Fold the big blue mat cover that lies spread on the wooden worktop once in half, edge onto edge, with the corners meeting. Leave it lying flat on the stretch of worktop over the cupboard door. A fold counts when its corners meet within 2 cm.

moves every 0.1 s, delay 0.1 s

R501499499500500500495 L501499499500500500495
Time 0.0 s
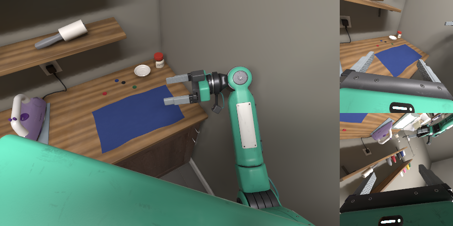C556 R491608343402521498496473404110e560643265 L394634303537521590593490464110e433625182

R497501495506498501500 L503499501499501502500
R491503490516495502490 L507500505498502504491
R484509488527493503500 L510503510496504507500
R479516489536492502491 L513507513494506510491
R475523496541494500500 L514511514493506511500
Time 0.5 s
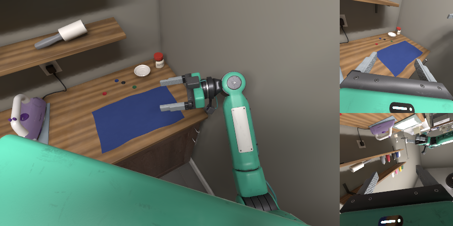C556 R485612339402519496507512401088e558645261 L399636308540530586591498459087e427625183

R475527505541498497491 L513514512493506511491
R477532516538504493500 L512516511492506511500
R480536527534509489491 L511518509492506511491
R486540535529513484500 L510520508493506511500
R494543541523515480491 L508520506493506511491
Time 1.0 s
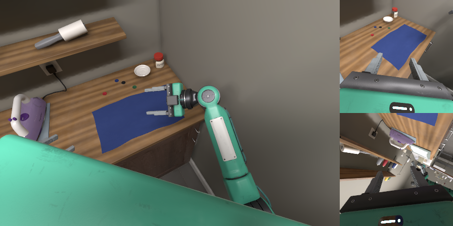C556 R472631350407531520509571430070e555646258 L405646315541551576585509448069e416626187

R504545541517516477500 L508521505493506511500
R514548540512518473491 L507522505493507511491
R524548534508517470500 L506521504493507511500
R532545528504516469491 L506521503492506511491
R540542521500514467500 L506523503492506512500
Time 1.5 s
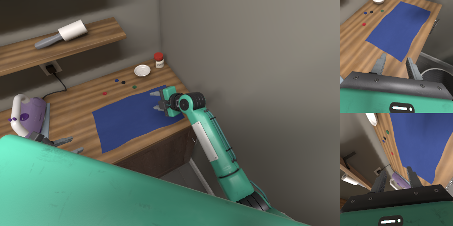C556 R480658371443563553529576441043e554644262 L409659318537569562574518436042e408629193

R546538513497513465491 L505523503493506511491
R550532506495511464500 L504522503493506511500
R553526500492509463495 L504522502493506511495
R551517496491507466500 L504520501494506510500
R542508494492505473500 L503517500494505508500
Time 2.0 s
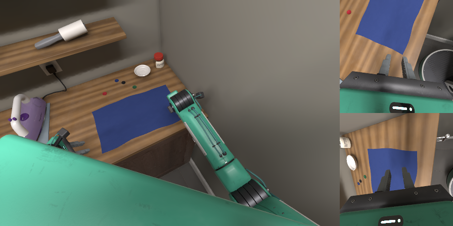C556 R506674374503586550558539429029e555640269 L411672319528583548562522425028e402632201

R528502494495504482500 L502510500496503505500
R513499496498502492500
R503499498499501498500
hold
L501499499
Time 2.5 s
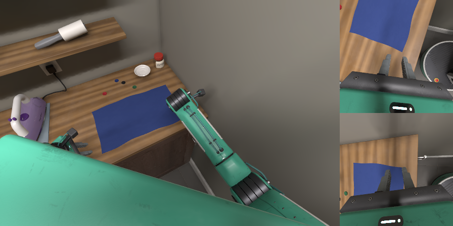C556 R513675373519587546561526425029e556639272 L411675320526586544559522422028e400633203

hold
hold
R502498498 L502498498
hold
R501499498
hold
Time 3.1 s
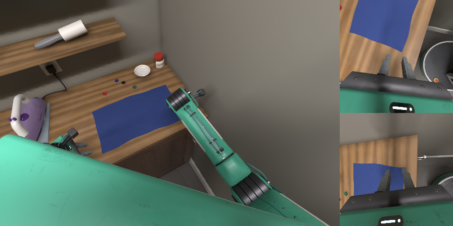C556 R513675373519587546561526425029e556639272 L411675320526586544559522422028e400633203

hold
Re504498503
Re514493510 Le504502501
R501498500e523488517
Re525485520
Re524483520
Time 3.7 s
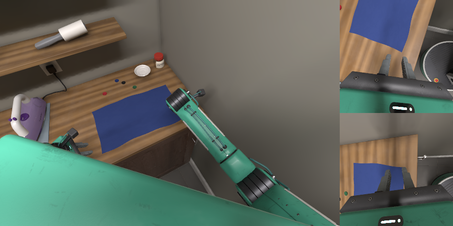C556 R513675373519587546561526425029e564634278 L411675320526586544559522422028e402633203

Re522482520
R499506500498500499500e509483518 L506506504499500499500
R496519504494500496500e487487516 L517518512495500496500
R495529506491500493500 L523528518492500494500
R495532506490499492500 L522534518492500493500
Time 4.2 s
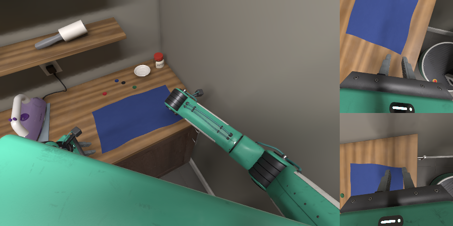C556 R512681375524588541562519424029e563627288 L416681324529587540560516421028e402638212

R497528503491500494500 L517532512493500494500
R499522499493500495500 L510527505494500495500
R500518497496500497500 L505522501496500497500e505507512
R500516498498500499500 L503518499
R501511499 L502512499
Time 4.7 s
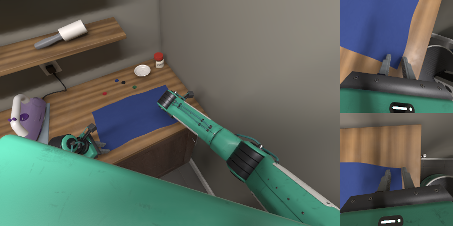C556 R511696376533590529563502422029e550623290 L422697328537588530561502421028e405643219

R500506499
R501506499500500500500 L501509499
hold
hold
R500504500499500500494 L500506500499500500495
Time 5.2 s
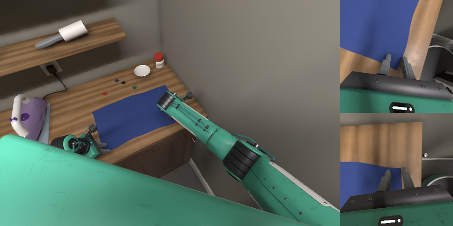C556 R510696377533590530563503423028e549623292 L422697330537587531561502421028e405643221

R498504502499500500487 L499504502499500500487
R498503503 L498503503
R499504501499500500494 L498503502499500500494
R499504502 L497504503
R499504501499500500495 L498504502500500501495
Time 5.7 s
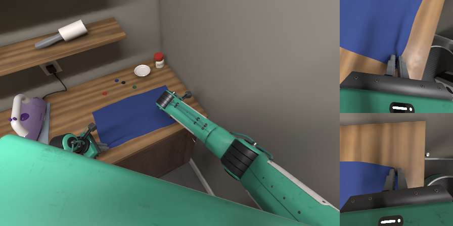C556 R509696378533590529563502423008e547622292 L421697331538587531561502421007e404643222

hold
R500504500 L499504500
hold
R500502501 L499502501
R499492502501501501500 L498492501499501500500
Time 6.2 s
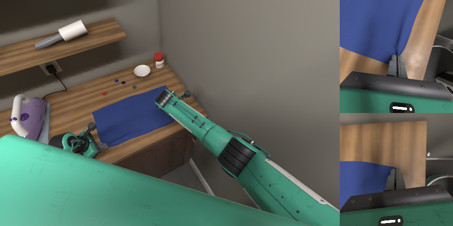C556 R509696379533590529563501423002e545621293 L420697332538587531561502421002e403643223

R499480503503502502500 L498480502
R500467501505503502500e520500502 L499467500501502499500e492497503
R502463498505503502500 L501463497501503499500e492497502
R502475497 L502476497
L501492499
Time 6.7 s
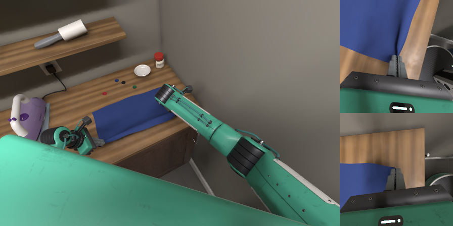C556 R508683379531589533560509421002e554621292 L420683331539587530558502418002e399642223

L499499500
hold
R501499499
hold
R502499498
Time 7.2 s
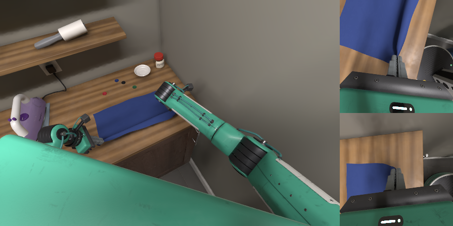C556 R509682379531589533560508420002e554621292 L420683331540587529558501418002e399642223

L500499498
R501499499
hold
L501499499
hold
Re496503497
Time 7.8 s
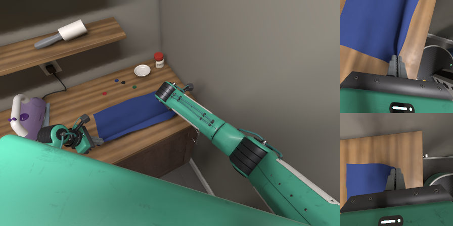C556 R509682379531589533560508420002e554621292 L420683331540587529558501418002e399642223

Re492507492
R500499498e488509490
R500499498e487509489
Re490506493
hold
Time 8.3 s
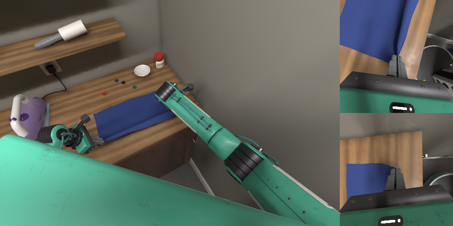C556 R509682379531589533560508420002e549626288 L420683331540587529558501418002e399642223

hold
hold
hold
R503477497505503503500 L501476497500502500500
R505454494509505505500 L503453494500504499500
R506446491509505505500 L505445491500504498500e485494506
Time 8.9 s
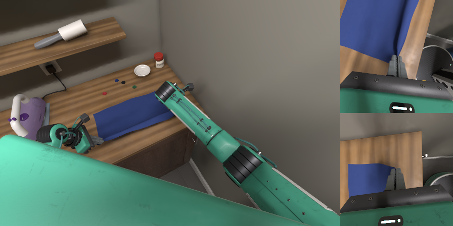C556 R509675378530588536557514419002e554628285 L420676331540587529556501417002e395640223

R506446489509505505500 L505446489500504498500e487495507
R507448488508505505500 L506448487500504499500e486495508
R507450487507505504500 L507450486500504499500e486495509
R507456487507505503500 L507456487500504498500e487496509
R507462488506504503500 L506462488500504499500e486496509
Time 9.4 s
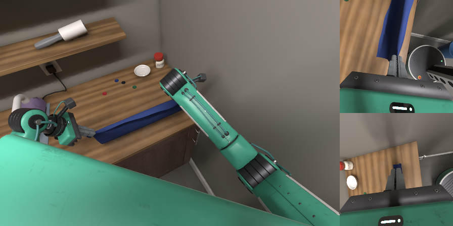C556 R512647372525584547548532418002e562630283 L423647325544586526550501413002e388637227

R506469490505503502500 L505468489500503499500e480490508
R504473492504503502500 L505473492500502499500e475485506
R503480494503502502500 L503480494e481489506
R502486496502501501500 L502487496500501499500
R502493498501501500500 L501493497
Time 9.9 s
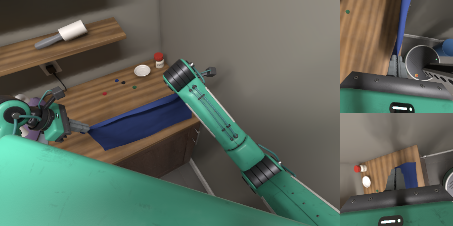C556 R515633368523582553542540419002e563630283 L425633321547585524547500412002e379632230

R501497499 L501497498
hold
hold
hold
hold
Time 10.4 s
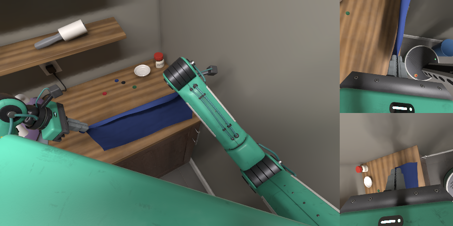C556 R515632368524582553542540419002e563630283 L425632321547585524546500411002e379632230

R500499499
hold
hold
hold
hold
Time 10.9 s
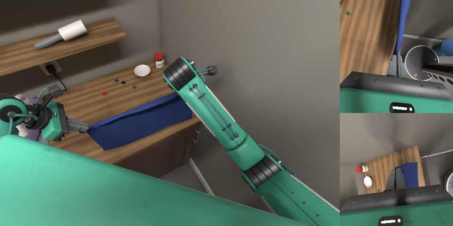C556 R514632368524582553542540419002e563630284 L425632321547585524546500411002e379632230

hold
hold
hold
hold
hold
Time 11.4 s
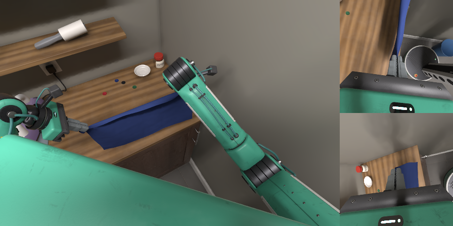C556 R514632368524582553542540419002e563630284 L425632321547585524546500411002e379632230

hold
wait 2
Re508494506
Re520485514
R501498499e526479518
Re526476519 L501499499
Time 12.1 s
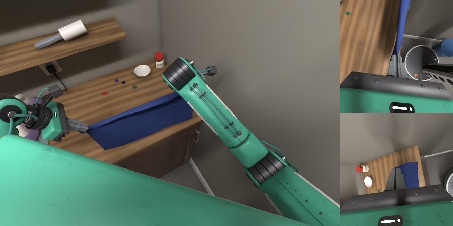C556 R514632368524581553542540419002e570624288 L426632321547585524546500411002e379632230

R501499499e525473519
Re523472519
R501499499
hold
hold
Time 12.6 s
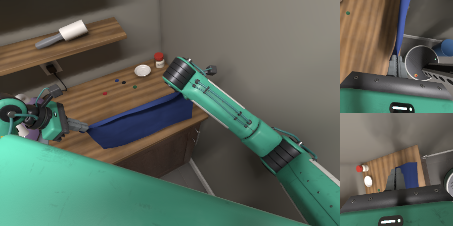C556 R514633368524582553542540419002e575620292 L426632321547585524546500411002e379632230

R500499498
hold
hold
hold
hold
hold
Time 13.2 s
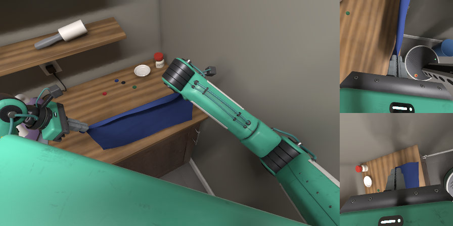C556 R514633368524582553542540419002e575620292 L425632321547585524546500411002e379632230

hold
hold
R498503507499500500500 L497505507
R494508517 L492511516
R489513525500499502500 L487516524501501502500
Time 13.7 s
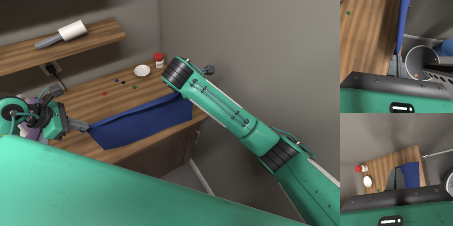C556 R512635372524582552542539418002e572619294 L423635325547585524546500411002e378632233

R486518529501498504500 L485518529
R484523532502498506500e485496505 L484521532502500502500
R484527532503497509500e486498504 L484525533503500502500
R485529531504496510500e487501500 L484528532502500503500
R485532531506496511500e486503499 L484530531502499503500
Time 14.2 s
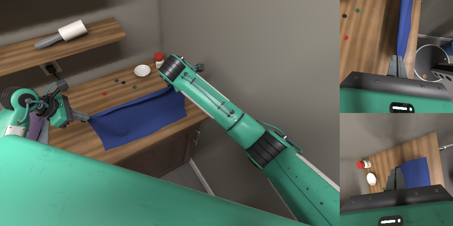C556 R503648389511583555541546421002e564617295 L414649343544586526545503411002e377633242

R485534530506496512500e486503499 L485532530502499503500
R486535528506495512500e485503499 L486534527502500502500
R489534524505496509500e484500500 L488533524503500502500
R491530517504497506500 L491529518
R495518508502498504500 L495517509502500501500
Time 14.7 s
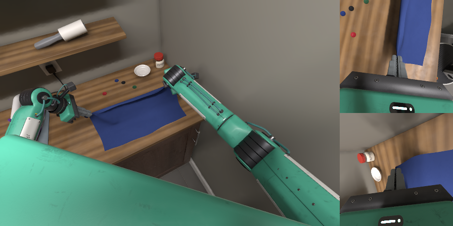C556 R496667404493579561537559428002e555618295 L407667357541586529546508411002e379635249

R499505501 L499504502
hold
hold
hold
hold
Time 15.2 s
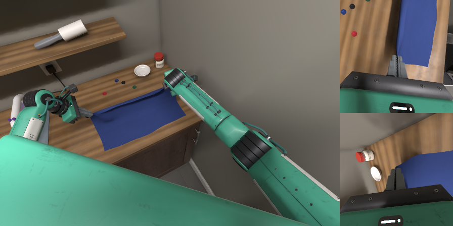C556 R495669405491578562536560429002e555618295 L406668358541586530546509411002e379635250

hold
R505506494495500497500 L505506492498500499500e505503498
R510514489490500494500 L510514485496500498500e508505494
R512516481487500493500 L513517478495500499500e507504490
R513516474485500493500 L514517474494500499500e505503487
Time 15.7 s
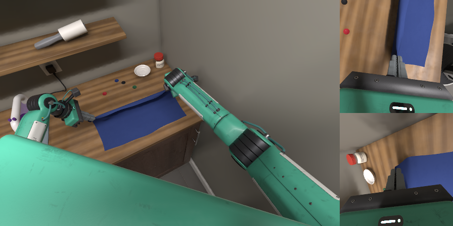C556 R499674401497586551540548422002e553617296 L410674352543587525546504411002e382637246

R515518469484500492500 L516519469493500498500e507503483
R516520467484500492500 L516520468494500497500e508503482
R515519470485500493500 L515520471495500497500e508503483
R512516476487500494500 L512516477496500498500e507502487
R506509486492500496500 L507509487497500499500
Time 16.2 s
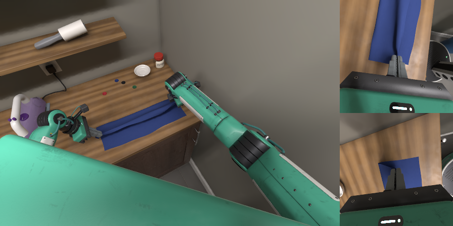C556 R506685386510596526545518413002e553618295 L418685338546587516546492412002e386638236

R502502495 L502502495
hold
hold
hold
hold
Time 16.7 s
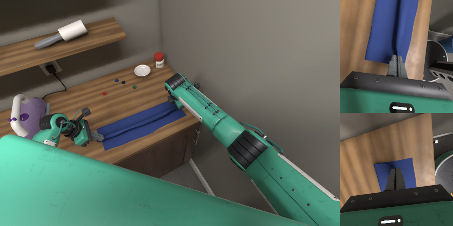C556 R507686385512597523545516412002e552617295 L418686337547587515546491412002e386638236

hold
hold
hold
hold
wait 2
R504506494499500499500 L503506495501501501500
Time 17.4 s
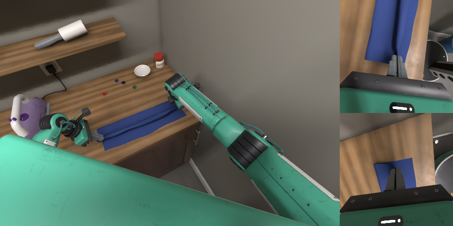C556 R507686385512597523545516412002e552617295 L418686337547587515546491412002e386638236

R506512489498500499500 L505513492502501501500
R506514488498500499500 L505515492503500501500
R504513491498500499500 L503513493502500501500
R503510495498500499500 L502510494501500501500
R501506497498500499500 L502507496
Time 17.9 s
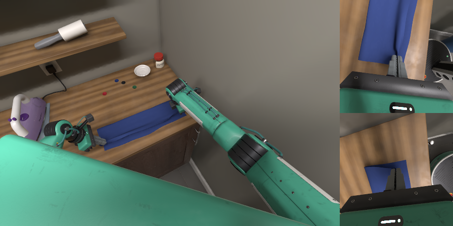C556 R509693381513597520545512412002e552620294 L420692334545587518545495411002e388638232

R501503498
R501500498
hold
hold
hold
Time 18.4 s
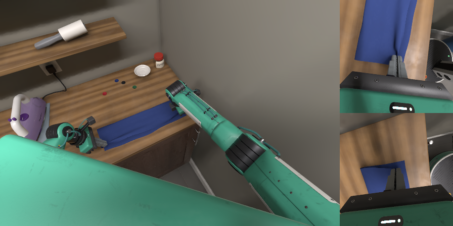C556 R509694380514597519545510412002e551619293 L420694333545587518546495411002e389639231

R501499499500500500511 L500499499500501500511
hold
hold
hold
R501498498500500500515 L501499498500500500515
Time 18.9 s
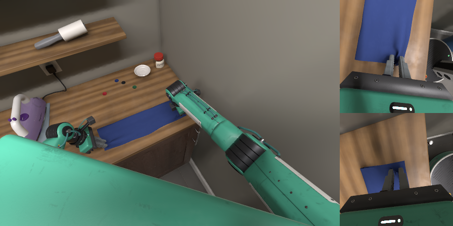C556 R509694380514597519545510412013e551619294 L420694333545587518545495411013e388638231

R502497496 L502497496
R503494493500500500520 L503494493501499500520e504501494
R504485492503500498500 L503486492503499501500e503499490
R504475493507501495530 L504476493505500503530e500496488
R503467493509502493500 L503467494507500504500e497494487
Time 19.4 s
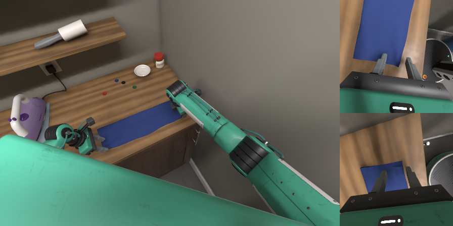C556 R510691378515597520546511412048e555622292 L421691331545587520546497411048e389638228

R502462495509502491535 L502462495508500504535e497494487
R502464496508502490500 L502465495507500503500e497495489
R502469497507502491500 L502470497506500503500e497496493
R501483498504501495500 L502483498
R500494499 L501494499
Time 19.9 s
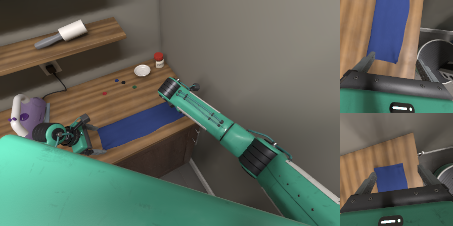C556 R511672376531589535545519413104e561622292 L422673329538587531545511412104e388635221

hold
R501499499 L500499499501500500500
hold
hold
hold
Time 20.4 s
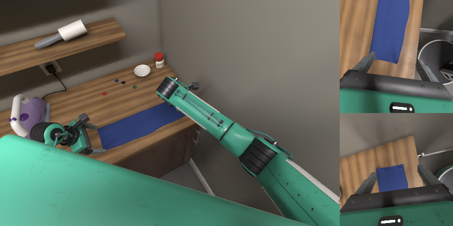C556 R511671376532588536545519413104e561622292 L422672329538587532545513412104e388634220

hold
hold
hold
hold
hold
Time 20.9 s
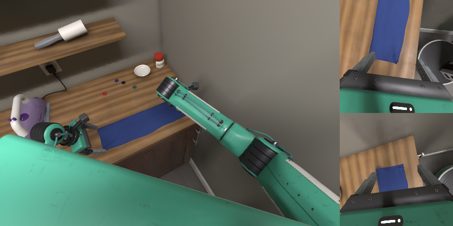C556 R511671376532588536545519413104e561622292 L422672329538587532545513412104e388634220

hold
hold
hold
hold
hold
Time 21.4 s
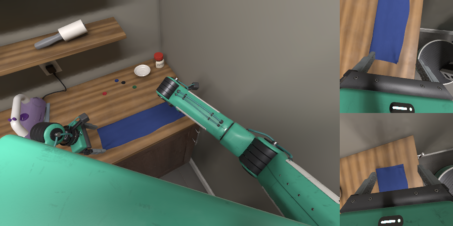C556 R511671376532588536545519413104e561622292 L422672329538587532545513412104e388634220

done
